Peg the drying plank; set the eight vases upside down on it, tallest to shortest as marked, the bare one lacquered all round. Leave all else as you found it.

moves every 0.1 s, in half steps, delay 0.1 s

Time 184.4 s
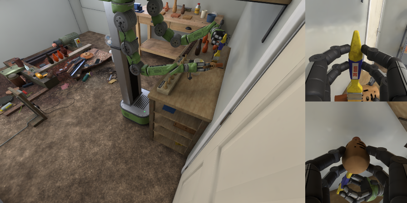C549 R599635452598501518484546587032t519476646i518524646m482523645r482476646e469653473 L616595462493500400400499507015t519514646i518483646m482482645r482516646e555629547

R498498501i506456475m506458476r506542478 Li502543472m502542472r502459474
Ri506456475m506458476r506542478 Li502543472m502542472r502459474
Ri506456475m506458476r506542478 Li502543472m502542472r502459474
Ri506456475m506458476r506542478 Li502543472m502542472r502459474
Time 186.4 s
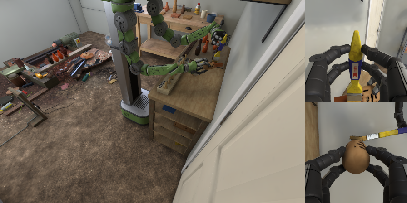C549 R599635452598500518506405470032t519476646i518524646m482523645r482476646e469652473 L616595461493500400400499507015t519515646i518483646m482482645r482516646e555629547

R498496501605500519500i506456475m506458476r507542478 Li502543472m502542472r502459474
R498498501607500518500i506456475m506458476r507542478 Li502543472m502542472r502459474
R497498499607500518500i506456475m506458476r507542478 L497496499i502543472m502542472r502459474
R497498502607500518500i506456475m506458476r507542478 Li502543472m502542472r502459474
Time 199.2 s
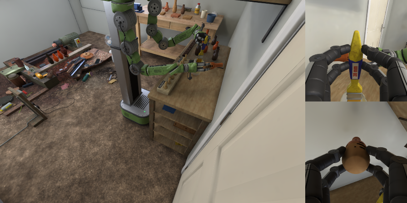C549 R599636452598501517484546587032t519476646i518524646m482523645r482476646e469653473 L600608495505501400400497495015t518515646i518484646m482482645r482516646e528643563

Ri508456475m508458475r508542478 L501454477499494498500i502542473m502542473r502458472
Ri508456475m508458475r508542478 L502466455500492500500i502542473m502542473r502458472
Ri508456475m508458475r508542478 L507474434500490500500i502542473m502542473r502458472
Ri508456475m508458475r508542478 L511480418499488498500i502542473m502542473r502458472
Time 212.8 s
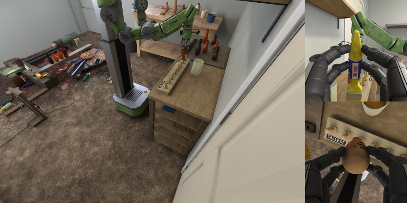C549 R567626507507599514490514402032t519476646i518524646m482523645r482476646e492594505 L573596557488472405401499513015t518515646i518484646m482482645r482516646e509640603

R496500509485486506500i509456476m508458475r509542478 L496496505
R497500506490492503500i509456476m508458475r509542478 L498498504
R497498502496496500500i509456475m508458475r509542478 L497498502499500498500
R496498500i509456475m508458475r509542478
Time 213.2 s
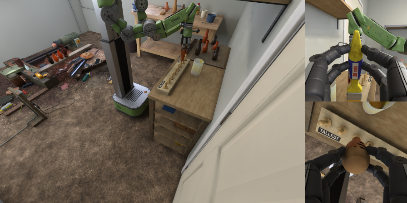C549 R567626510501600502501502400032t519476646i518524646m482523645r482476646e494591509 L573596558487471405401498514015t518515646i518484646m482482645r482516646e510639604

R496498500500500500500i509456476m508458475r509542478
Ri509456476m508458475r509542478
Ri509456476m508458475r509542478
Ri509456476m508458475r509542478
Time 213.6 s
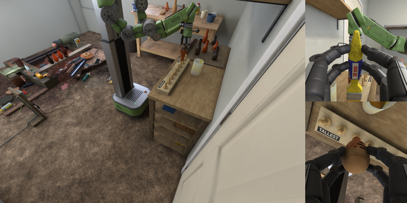C549 R567626510501600501501501400032t519476646i518524646m482523645r482476646e494591510 L573596558487471405401499514015t518515646i518484646m482482645r482516646e510640604

R493506499i509456476m508458475r509542478
R491516500498500501500i509456476m508458475r509542478 Li500541475m500541475
R493528499i509456476m508458475r509542478 Lt500469482
R496536500i509456476m508458475r509542478e497522499
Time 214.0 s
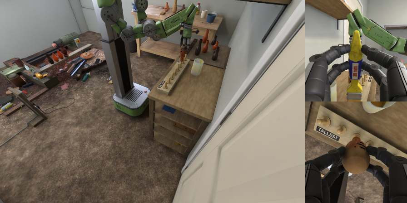C549 R567628510501600501501501400032t519476646i518524646m482523645r482476646e494593510 L573596558487471405401499514015t518515646i518484646m482482645r482516646e510640604

R497540499i509456476m508458475r509542478e495520498
R496538498i509456476m508458475r509542478e495518498
R495530498i509456476m508458475r509542478e496514498
R496522500t499524490i503465484m503466484r503534486e497510499
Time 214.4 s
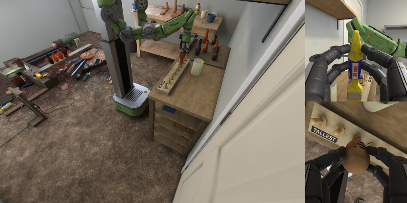C549 R567637510500600501501501400032t519476646i518524646m482523645r482476646e492597510 L573596558487471405401499514015t519515646i518483646m482482645r482516646e510639604

R497516499t499509498i503487497m503488497r503512497e499506498
R497514499t500499500i500500501m500500501r500500501e500504500
Rt500499500i500501500m500501500r500499500
Rt500499499i500501499m500501499r500499499
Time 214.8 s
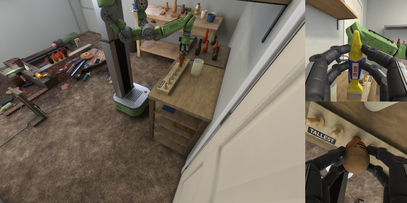C549 R567641510501600501501501400035t519475646i518526647m482524646r482475647e492599510 L573595558487471405401499514015t519515646i518483646m482482645r482516646e510639604

R496506500t499499499i500501499m500502499r500499499
Rt499495500i500504500m500506500r500494500
Rt499488501i500510500m500513501r500488500
Rt500488501i500511500r500488500
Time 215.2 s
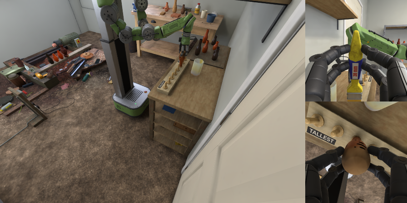C549 R567642510500600501501501400042t518471646i518529646m482527645r482472646e491599510 L573596558487471405401499514015t519515646i518483646m482482645r482516646e510639604

Rt500495500i500507500m500507500r500494500
Ri500502500m500502500
hold
R495496498
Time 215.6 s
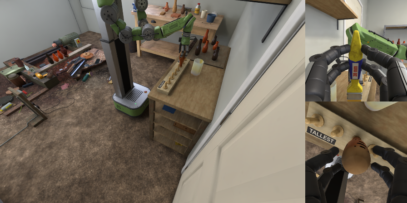C549 R567642510501600501501501400060t518462646i518538646m482538646r482462646e491599510 L573595558487471405401499514015t519515646i518483646m482482645r482516646e510639604

hold
R497498499
hold
hold
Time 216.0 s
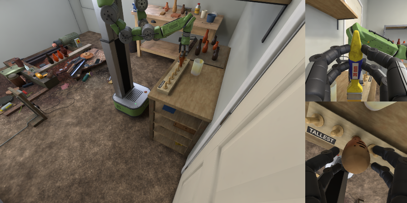C549 R566641510501600501501501400060t518462646i518538646m482538646r482462646e491599510 L573596558487471405401499514015t519515646i518483646m482482645r482516646e510639604

R497482499e500480500 L496498498e503502501
R497466499t500497500i500503500m500503500r500497500e500464500 Le502504499
R497454499501498497500t500491500i500509500m500509500r500491500 L496498498
R496452500501494497500t500486500i500514500m500514500r500486500 L497500495
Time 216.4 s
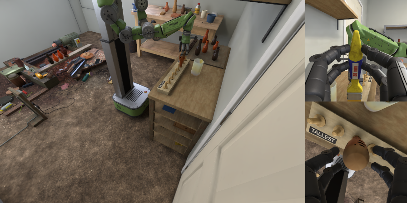C549 R567638510501600501501501400060t518462646i518538646m482538646r482462646e491595510 L573595558487471405401499514015t519515646i518483646m482482645r482516646e510640604

R495466498501488497500t500484500i500517500m500517500r500483500
R496484498502480496500t500488500m500513500 L495500496
R496494498505474493500 L497500495
R496494498506468490500e489510493 L497500495e502502499
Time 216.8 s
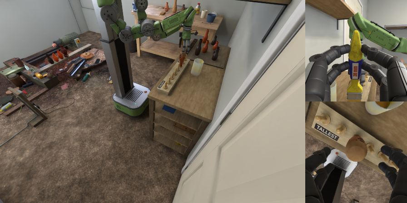C549 R566631510503600502511501401095t518444646i518555647m482555647r482445647e491592510 L573596557487471405401499514015t519515646i518483646m482482645r482516646e509640603

R496494498503466489500 L497498495e503502498
R495494496502466487500 L495498496e502500496
R495494496502466487500 L497500495e501500497
R497494495500466488500 L496500493e499498498
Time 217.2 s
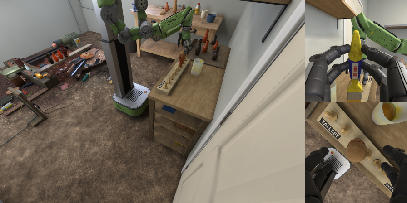C549 R567630509510599506535502406099t518442646i518557646m482558647r482443646e488595508 L573596556487471405401499514015t519515646i518483646m482482645r482516646e510640603

R497496495499466487500 L496498493
R495496496499466487500 L496498493
R495496496499466487500 L496500493
R497496495497466486500 L495500491i501541474m501541474r501457471
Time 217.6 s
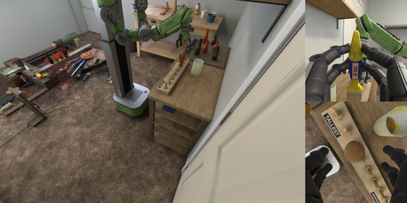C549 R567629509518598510558497419099t518442646i518557646m482558647r482443646e485600507 L573596555487471405401499514015t519515646i518483646m482482645r482516646e509640603

R497496495496468484500 L497500490
R497496495496468484500 L497500490
R495496496494468485500 L495500491
R494496494494468485500 L495500491
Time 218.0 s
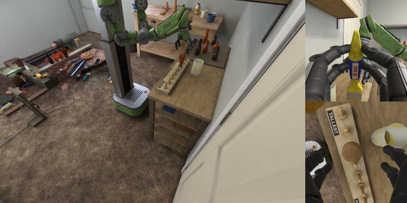C549 R567629508526596513576487436099t518442646i518557646m482558647r482443646e483606506 L573597553487471405401499514015t519515646i518483646m482482645r482516646e509640602

R496498493493468483500 L497500490
R497496495493468483500 L497502490
R497496495491468484500 L497502490
R496496493488470484500 L496502489
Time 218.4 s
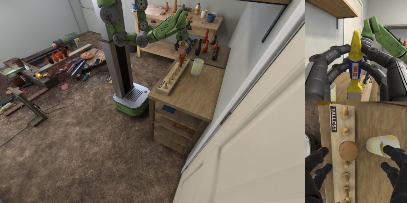C549 R567628507535593515587474458099t518442646i518557646m482558647r482443646e480611505 L573597551487471405401499514015t519515646i518483646m482482645r482516646e508640601

R496498493488470484500 L496500489
R496498493488470484500 L496500489t499470483i501541475m501541475r501457472
R496498493487470482500 L496500489
R496498493487472482500 L498502488
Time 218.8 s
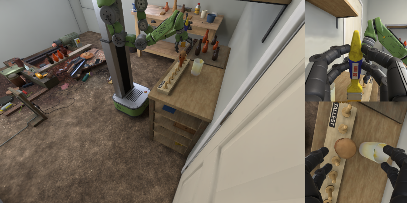C549 R567627506542589516590460482099t518442646i518557646m482558647r482443646e478616504 L573598549487471405401499514015t519515646i518483646m482482645r482516646e508641600

R497496495486472483500 L498502488i501541475m501541475r501457472
R497498495484472484500 L496500489i501541475m501541475r501457472
R496498493483472482500e494528497 L496500489i501541475m501541475r501457472e501498497
R496498493483474482500 L496500489i501541475m501541475r501457472e498498497
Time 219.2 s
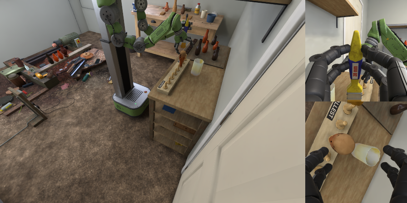C549 R567627504550585516585448506099t518442646i518557646m482558647r482443646e475621503 L572599547487471405401499514015t519515646i518483646m482482645r482516646e508641600

R498498492483474482500e496512498 L496500489i501541475m501541475r501457472e500502496
R498498492483474482500e489520497 L496502489i501541475m501541475r501457472e501500497
R496498493480474481500 L496500489500500500500i501541475m501541475r501457472
R497496495480476481500 L496500489i501541475m501541475r501457471
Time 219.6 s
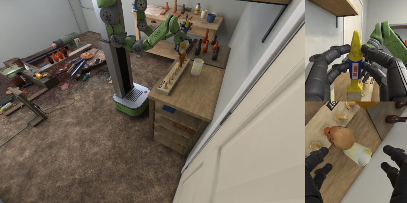C549 R567627503558580516574440530099t518442646i518557646m482558647r482443646e473627503 L572599544487471405401499514015t519515646i518483646m482482645r482516646e507641599

R497498495478476482500 L497500490
R496500493478476482500 L496500493
R496500493478478482500 L496500493
R496498493477478483500 L497500490
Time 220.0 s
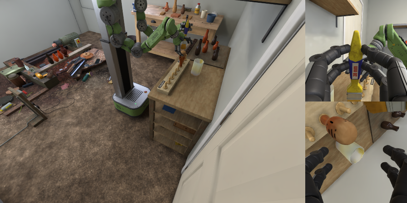C549 R567627502566574516558437553099t518442646i518557646m482558647r482443646e469631502 L572600542487470405401498514015t519515646i518483646m482482645r482516646e507641598

R496498493474478483500 L497500490
R498498492476480482500 L496500493
R497498495477480483500 L496500493
R497498495474480483500 L496500493
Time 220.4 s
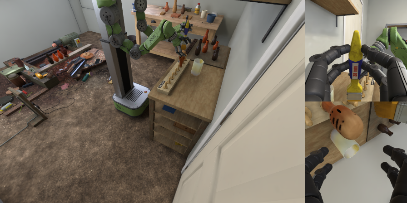C549 R568626500573567514539443572099t518442646i518557646m482558647r482443646e466636503 L572600540487471405401498514015t519515646i518483646m482482645r482516646e507641598

R497498495472482484500 L496500493
R496500493472482484500 L497500495
R496498493472482484500 L497500495
R499498494472484484500 L497500495
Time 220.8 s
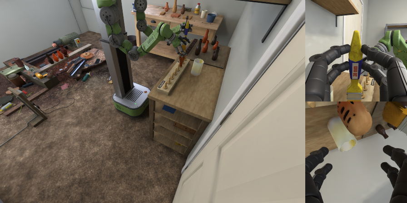C549 R568626499579561512521455587099t518442646i518557646m482558647r482443646e462639503 L572600539487470405401498514015t519515646i518483646m482482645r482516646e506641597

R499500494472484484500 L497500495
R497498495471484485500 L497500495
R496498493471486485500
R496498493471486485500 L496498498
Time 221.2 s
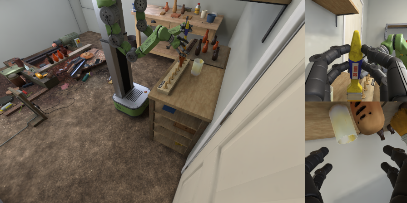C549 R568626497584553510505474596099t518442646i518557646m482558647r482443646e458643504 L572601538487471405401498514015t519515646i518483646m482482645r482516646e506641597

R497500495472488486500 L496498498
R497500495474490487500 L496498498
R498498497482494489500 L498498497
R498498497490496494500 Li501541475m501541475r501457471
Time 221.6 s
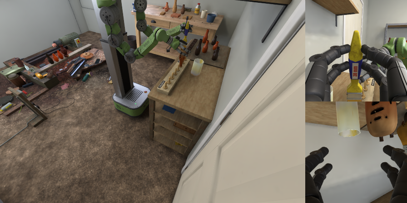C549 R568626496588546508494495600099t518442646i518557646m482558647r482443646e454645504 L572601538487471405401498514015t519515646i518483646m482482645r482516646e506641597

R497498499494498497500 Li501541475m501541475r501457471
Li501541475m501541475r501457471
Li501541475m501541475r501457471
Li501541475m501541475r501457471
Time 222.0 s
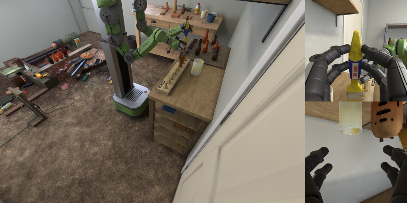C549 R568625496590544507492501600099t518442646i518557646m482558647r482443646e453646505 L572601537487471405401498514015t519515646i518483646m482482645r482516646e506641597

R497500499 Li501541475m501541475r501457471
R498508497502500499500 Li501541475m501541475r501457471
R502518495 Li501541475m501541475r501457471
R500520496 Li501541475m501541475r501457471
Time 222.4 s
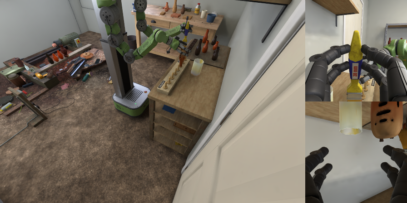C549 R568626496590544507492500600099t518442646i518557646m482558647r482443646e452646505 L572601537487471405401498514015t519515646i518483646m482482645r482516646e506641597

R498516497502500499500 Li501541475m501541475r501457471
R497510499 Li501541475m501541475r501457471
Li501541475m501541475r501457471
Li501541475m501541475r501457471
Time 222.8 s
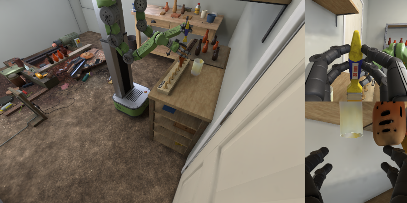C549 R569630495590543507492499600099t518442646i518557646m482558647r482443646e451647505 L572601537487471405401498514015t519515646i518483646m482482645r482516646e506641597

R497498499i500501500 L497500499i501541475m501541475r501457471
Li501541475m501541475r501457471
R497502499 Li501541475m501541475r501457471
R497504499 Li501541475m501541475r501457471
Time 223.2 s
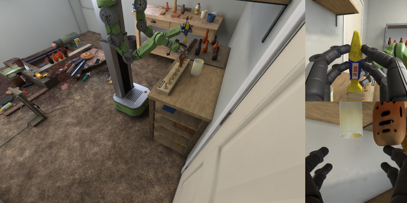C549 R568630495590543507492499600100t518442646i518558646m482558647r482443646e451647505 L572601537487471405401498514015t519515646i518483646m482482645r482516646e506641597

Li501541475m501541475r501457471
Li501541475m501541475r501457471
L497498499i501541475m501541475r501457471
Li501541475m501541475r501457471
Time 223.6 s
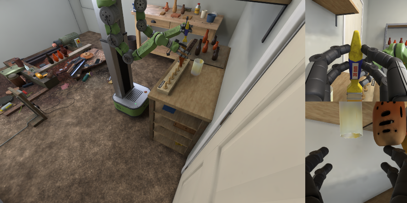C549 R568630495590543507492499600100t518442646i518558646m482558647r482443646e450647505 L572601537487471405401499514015t519515646i518483646m482482645r482516646e506641597

Ri500500501 L496498498i501541475m501541475r501457471
L494498485500498500500i501541475m501541475r501457471
L490498471500494500500i501541475m501541475r501457471
L488500467i501541475m501541475r501457471
